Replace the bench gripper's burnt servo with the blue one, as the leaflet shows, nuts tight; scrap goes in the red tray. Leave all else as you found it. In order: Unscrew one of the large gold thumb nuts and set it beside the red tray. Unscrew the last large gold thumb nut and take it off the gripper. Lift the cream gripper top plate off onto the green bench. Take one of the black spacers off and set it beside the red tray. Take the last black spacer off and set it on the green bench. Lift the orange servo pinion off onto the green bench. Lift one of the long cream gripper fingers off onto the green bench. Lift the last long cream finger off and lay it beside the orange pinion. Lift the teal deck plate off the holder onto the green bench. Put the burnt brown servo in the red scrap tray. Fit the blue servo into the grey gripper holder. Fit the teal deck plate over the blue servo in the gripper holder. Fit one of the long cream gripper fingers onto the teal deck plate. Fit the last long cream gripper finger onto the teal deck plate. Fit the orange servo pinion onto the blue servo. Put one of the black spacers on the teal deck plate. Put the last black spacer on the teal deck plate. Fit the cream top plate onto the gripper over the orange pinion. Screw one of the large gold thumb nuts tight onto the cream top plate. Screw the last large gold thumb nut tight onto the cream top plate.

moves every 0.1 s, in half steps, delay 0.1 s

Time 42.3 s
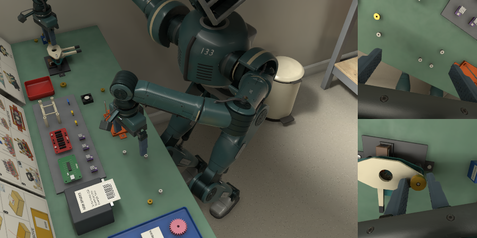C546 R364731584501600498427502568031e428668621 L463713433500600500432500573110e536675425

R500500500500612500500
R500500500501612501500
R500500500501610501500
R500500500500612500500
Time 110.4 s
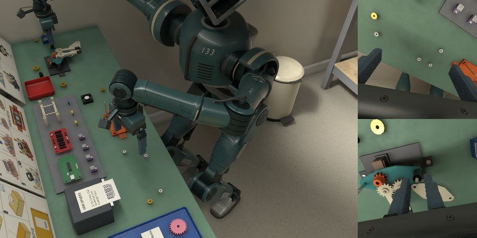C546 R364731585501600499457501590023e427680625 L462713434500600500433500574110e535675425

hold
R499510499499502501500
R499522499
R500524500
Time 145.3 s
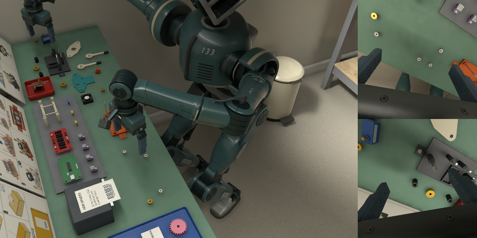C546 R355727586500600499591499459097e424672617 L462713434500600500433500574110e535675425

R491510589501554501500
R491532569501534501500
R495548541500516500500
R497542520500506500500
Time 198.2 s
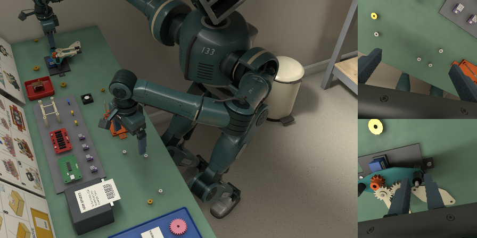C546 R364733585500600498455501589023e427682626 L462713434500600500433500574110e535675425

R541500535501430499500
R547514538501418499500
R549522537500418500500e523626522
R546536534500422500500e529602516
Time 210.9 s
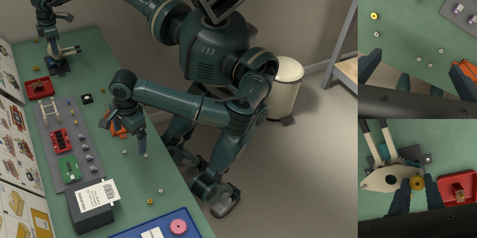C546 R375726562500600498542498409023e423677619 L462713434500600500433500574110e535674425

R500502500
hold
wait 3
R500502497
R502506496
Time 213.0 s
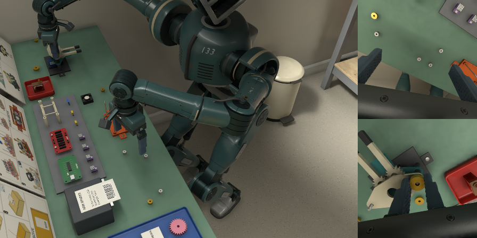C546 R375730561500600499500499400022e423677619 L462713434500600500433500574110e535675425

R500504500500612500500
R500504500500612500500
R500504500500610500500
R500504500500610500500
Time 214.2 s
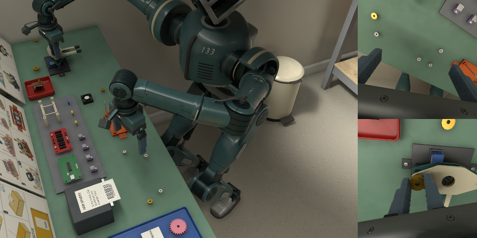C546 R375730561500600498440501580022e424673618 L462713434500600500433500574110e535674425

R501504501500610500500
R501504501500612500500e501496499
R501504501500612500500
R501504501500610500500
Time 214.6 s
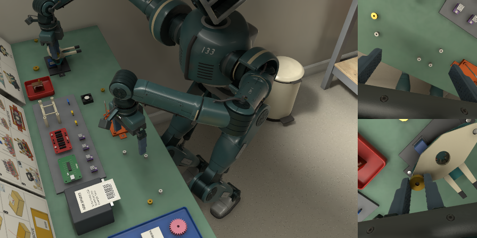C546 R375730561500600498519502598022e425671617 L462713434500600500433500574110e535675425

R501504501500610500500
R501504501500610500500
R501504501499612499500e502490496
R501504501499612499500
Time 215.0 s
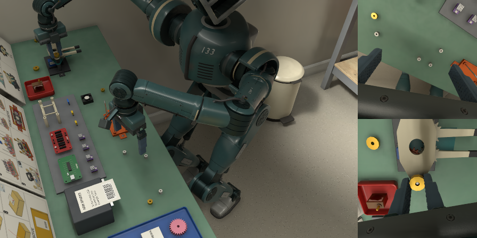C546 R375731561500600499579501561022e425668616 L462713434500600500433500574110e535675425

R501504501500610500500
R500504503500602500500e503486494
R500502503500564500500
R500502503500524500500
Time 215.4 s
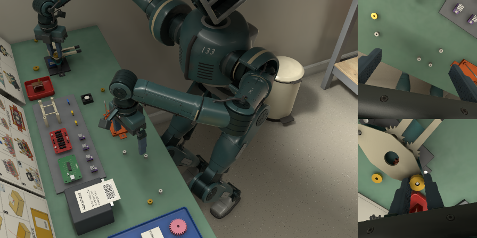C546 R375731561500600498598499479022e426665615 L462713434500600500433500574110e535674425

hold
hold
R499502501500500500510
R500502503500500500509
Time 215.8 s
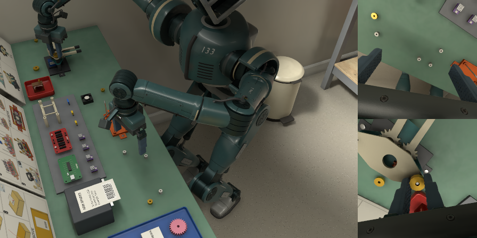C546 R375731561500600498597499474022e426664615 L462713434500600500433500574110e535674425

hold
R500500500
R499500499500492500500
R499500499500452500500
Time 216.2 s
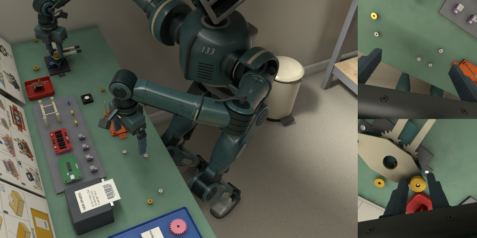C546 R375731561500600498597499474031e426665615 L462713434500600500433500574110e535674425

R500500500500410500500
R501500499500392500500e496518507
R501502499500390500500
R500502500500390500500
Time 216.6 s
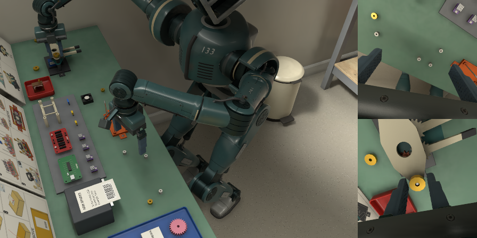C546 R375731561500600498592500539031e426667616 L462713434500600500433500574110e535674425

R500500500500388500500e494518506
R500500500500388500500
R500502500500388500500
R500500500500388500500
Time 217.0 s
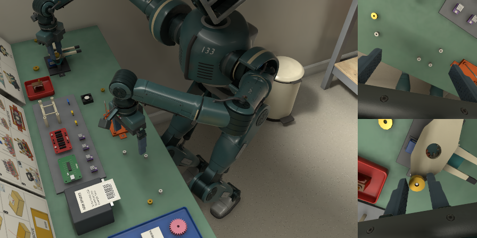C546 R375731561501600498532501595031e425671617 L462713434500600500433500574110e535674425

R500500500500388500500
R500500500500390500500e497514503
R500500500500388500500
R500500500500388500500
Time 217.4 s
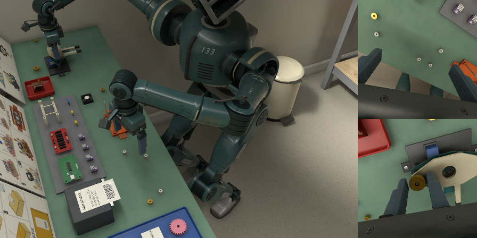C546 R375731561501600499450502586031e424673618 L462713434500600500433500574110e535675425

R500500500500390500500
R500500500500388500500
R500500500500388500500e497512503
R501500499500388500500
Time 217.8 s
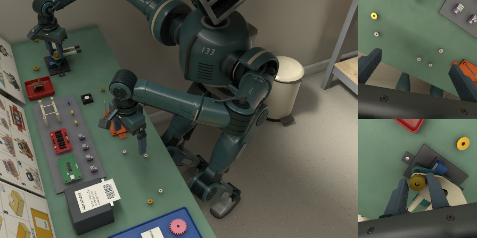C546 R375731561500600499402500520031e424674618 L462713434500600500433500574110e535675425

R500502500500388500500
R500500500500388500500
R500500500500390500500
R501500499500390500500e496512501
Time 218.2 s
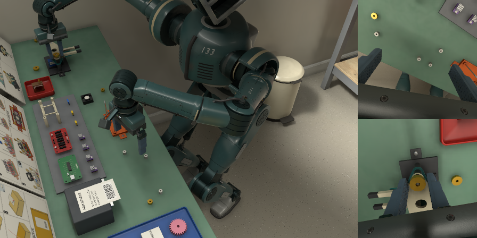C546 R375731561500600499420499439031e424676618 L462713434500600500433500574110e535675425

R501500499501390499500
R500502500501388499500
R499500499500388500500
R500500500499388499500
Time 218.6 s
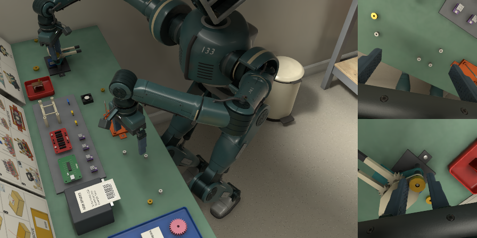C546 R375731561500600499492499400031e423677619 L462713434500600500433500574110e535674425

R500500500500398500481
R500500500500436500500
R500500500500478500500
hold
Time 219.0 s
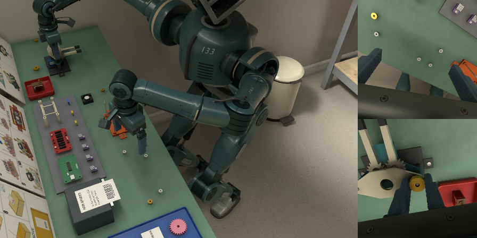C546 R375731561500600499549499413023e423678619 L462713434500600500433500574110e535674425

R501500499500508500500
R501500499500548500500e499502499
R500500500500590500500
R500500500500608500500
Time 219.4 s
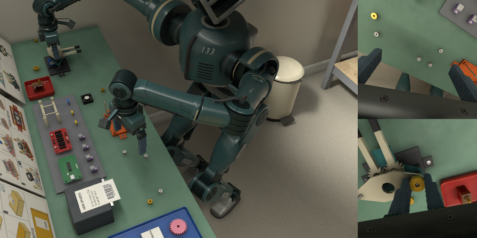C546 R375731561500600499537499407022e423678619 L462713434500600500433500574110e535675425

R500500500500610500500e500498500
R500500500500612500500
R500500500500612500500
R500500500500612500500
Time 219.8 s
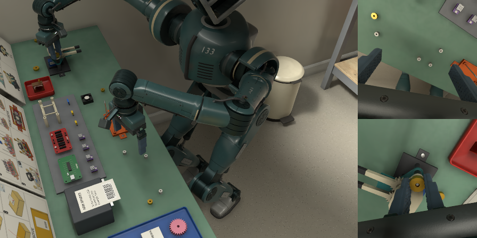C546 R375731561500600499456499410022e423677619 L462713434500600500433500574110e535674425

R500500500500612500500e500500500
R500500500500612500500
R500500500500612500500
R501500501500612500500
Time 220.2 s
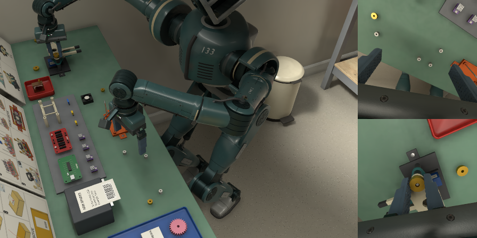C546 R375731561500600498401500483022e423676618 L462713434500600500433500574110e535675425

R501500501500612500500
R501500501500612500500e501494499
R501500501500612500500
R501500501500610500500
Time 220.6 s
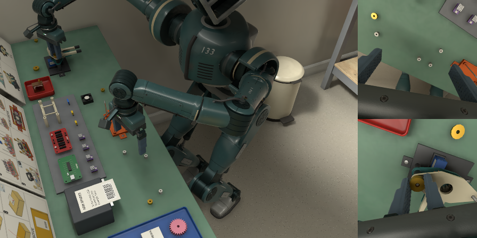C546 R375731561500600498422501563022e424674618 L462713434500600500433500574110e535675425

R501500501500612500500e501494499
R501500501500610500500
R501500501500610500500
R501500501500612500500e501492499
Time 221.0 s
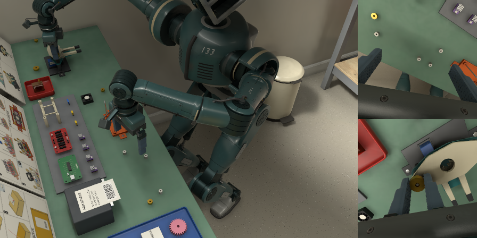C546 R375731561500600498496502600022e424672617 L462713434500600500433500574110e535675425

R501500501500612500500
R501498501500612500500
R501498501500612500500e503492497
R501498501500612500500
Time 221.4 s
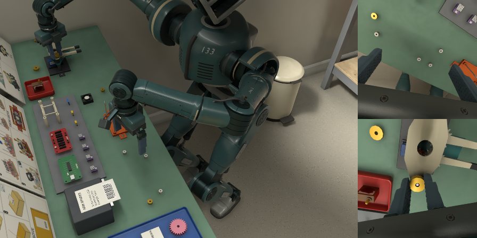C546 R375731561500600498572501570022e425669617 L462713434500600500433500574110e535674425

R501498501500612500500
R501498501500610500500
R501498501500602500500
R499498501500564500500
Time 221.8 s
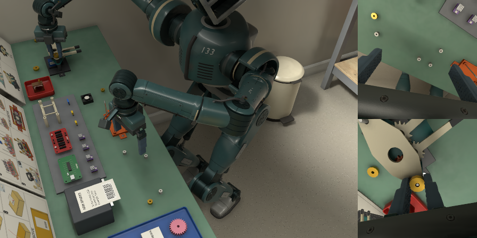C546 R375731561500600498600500493022e426666615 L462713434500600500433500574110e535675425

R499498501500524500500
hold
hold
R499498501500498500510
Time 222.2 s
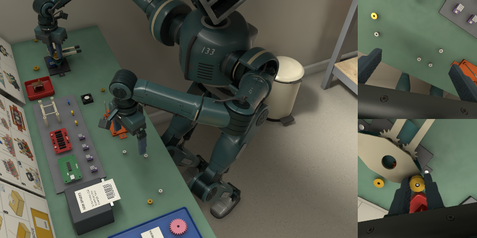C546 R375732561500600498596499474022e426665615 L462713434500600500433500574110e535675425

R499498501500498500509
hold
hold
R501500499500492500500
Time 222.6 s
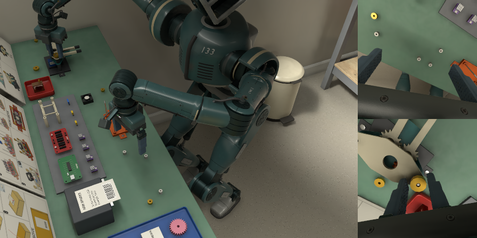C546 R375731561500600498597499474031e426665615 L462713434500600500433500574110e535675425

R501500499500454500500e496514507
R500502500500412500500
R499502501500392500500
R500500500500388500500
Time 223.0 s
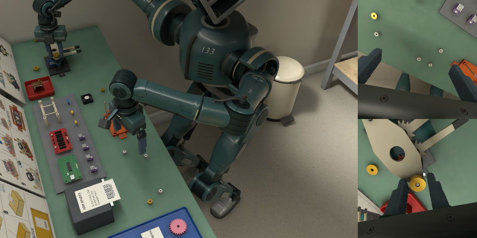C546 R375731561500600498600500508031e426667616 L462713434500600500433500574110e535674425

R501500499500390500500
R500500500500390500500e496516504
R500500500500388500500
R500500500500388500500
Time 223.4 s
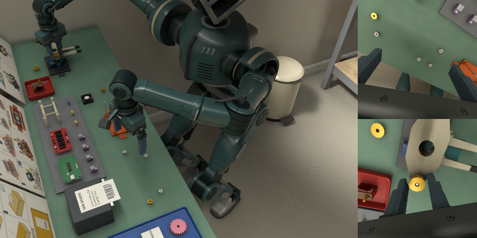C546 R375731561501600498551501586031e425670617 L462713434500600500433500574110e535675425

R501500499500390500500
R500500500500390500500e497516506
R500502500500388500500
R500502500500388500500
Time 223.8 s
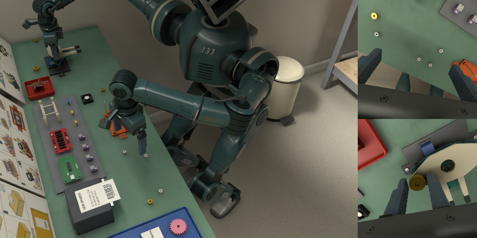C546 R375731561501600499479502598031e424673618 L462713434500600500433500574110e535675425

R500500500500388500500
R500500500500390500500
R500500500500388500500
R501500499500388500500e497512503
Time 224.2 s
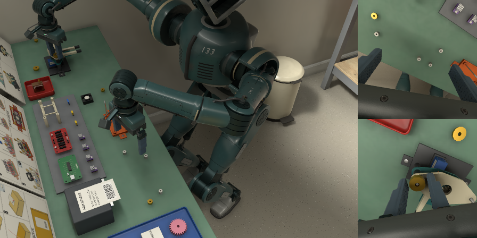C546 R375731561500600499408501540031e424674618 L462713434500600500433500574110e535675425

R500500500500390500500
R500500500500390500500
R500500500500388500500
R500500500500388500500
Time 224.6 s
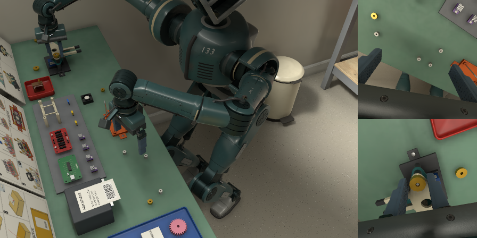C546 R375731561500600499409499458031e423676618 L462713434500600500433500574110e535674425

R500500500500390500500e497508500
R501500499501390499500
R500500500501388499500
R499500499500390500500e499508501
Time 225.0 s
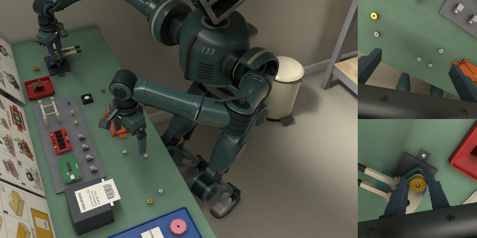C546 R375731561500600499472499404031e423677619 L462713434500600500433500574110e535675425

R500500500499390499500
R500500500500396500481
R500500500500434500500
hold
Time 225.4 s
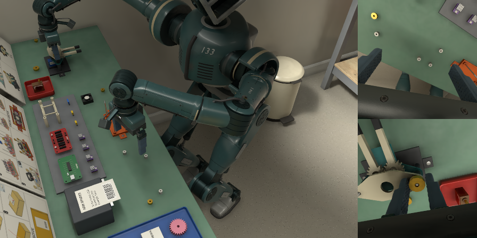C546 R375731561500600499547499412023e423678619 L462713434500600500433500574110e535675425

hold
R501500499500508500500
R501500499500546500500
R501500499500588500500e499500499
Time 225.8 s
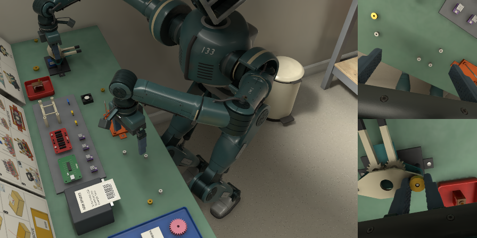C546 R375731561500600499544499410022e423678619 L462713434500600500433500574110e535675425

R500500500500610500500
R500500500500614500500
R500500500500612500500
R500500500500610500500e500498500
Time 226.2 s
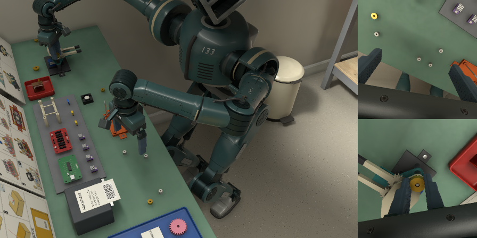C546 R375731561500600499466499406022e423677619 L462713434500600500433500574110e535675425

R500500500500610500500
R500500500500612500500
R500500500500612500500
R500500500500612500500e500496497
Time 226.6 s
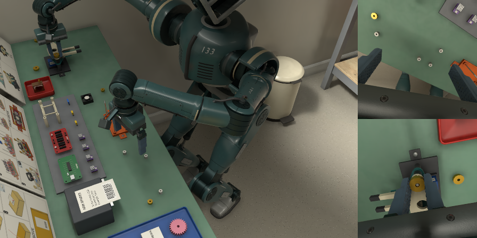C546 R375731561500600499407500463022e423676618 L462713434500600500433500574110e535674425

R501500501500612500500
R501500501500610500500
R501500501500612500500
R501500501500612500500e500498500
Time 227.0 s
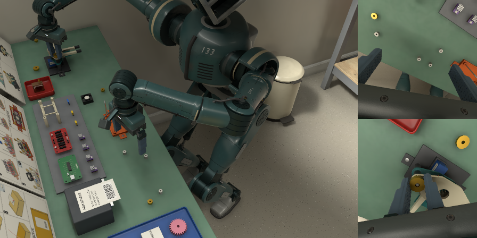C546 R375731561500600498411501545022e424675618 L462713434500600500433500574110e535675425

R501500501500614500500
R501500501500612500500
R501500501500612500500
R501500501500612500500
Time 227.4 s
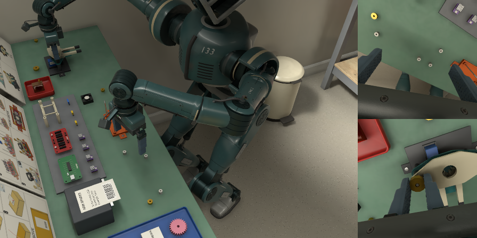C546 R375732561500600498475502597022e424673618 L462713434500600500433500574110e535674425

R501500501500610500500e501494499
R501500501500612500500
R501500501500610500500
R501500501500610500500
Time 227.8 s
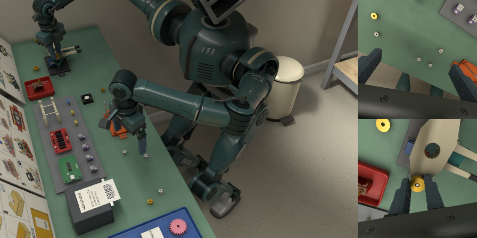C546 R375732561500600498556501583022e425671617 L462713434500600500433500574110e535674425

R501500501500612500500e502492496
R501500501500612500500
R501500501500610500500
R501500501500604500500
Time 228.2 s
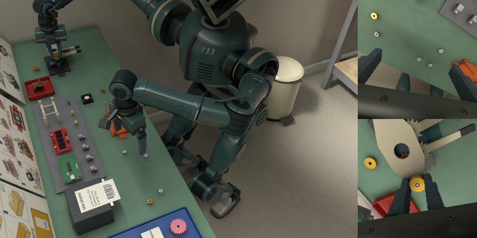C546 R375732561500600498599500513022e425668616 L462713434500600500433500574110e535675425

R500500500500564500500
R499500501500522500500
hold
hold
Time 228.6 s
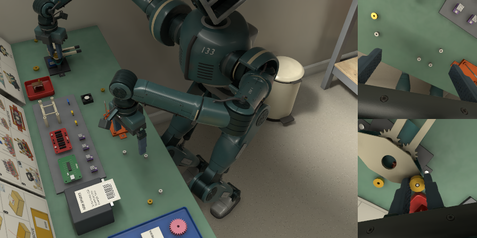C546 R375732561500600499597499474022e426665615 L462713434500600500433500574110e535675425

R499500501500500500510
R499500501500500500509
hold
hold
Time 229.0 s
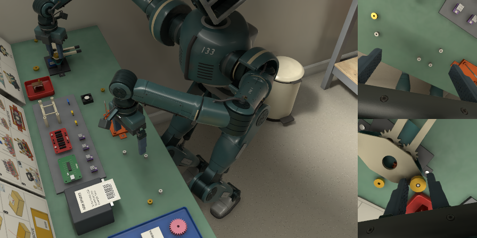C546 R375732561500600499597499474031e426665615 L462713434500600500433500574110e535675425

R501500499500492500500
R501500499500452500500
R500500500500410500500
R500500500500392500500e494522508
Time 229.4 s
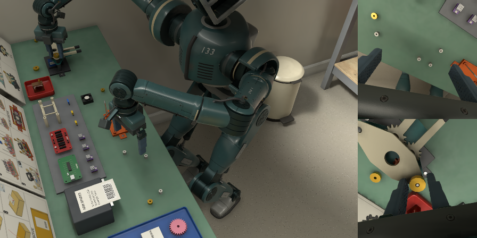C546 R375732561500600499600500499031e426666615 L462713434500600500433500574110e535675425

R500500500500390500500
R500500500500388500500
R500500500500388500500
R500500500500390500500
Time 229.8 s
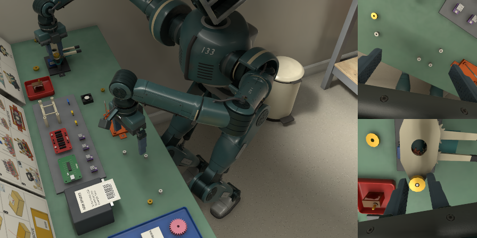C546 R375732561500600498568501574031e425670617 L462713434500600500433500574110e535675425

R500500500500390500500e496514504
R501500499500388500500
R500502500500388500500
R500500500500388500500
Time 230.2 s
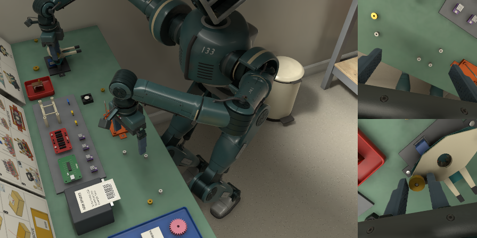C546 R375732561501600498490502600031e424672618 L462713434500600500433500574110e535674425

R500500500500388500500e497512503
R500500500500390500500
R500500500500388500500
R501500499500388500500
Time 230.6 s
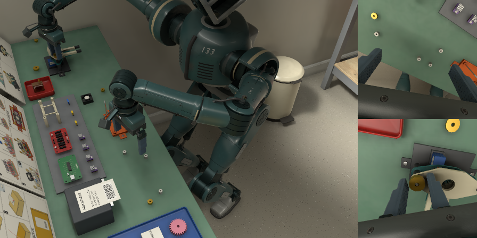C546 R375732561500600499419501558031e424674618 L462713434500600500433500574110e535675425

R501500499500390500500e497512503
R500500500500390500500
R500500500500390500500
R500500500500388500500
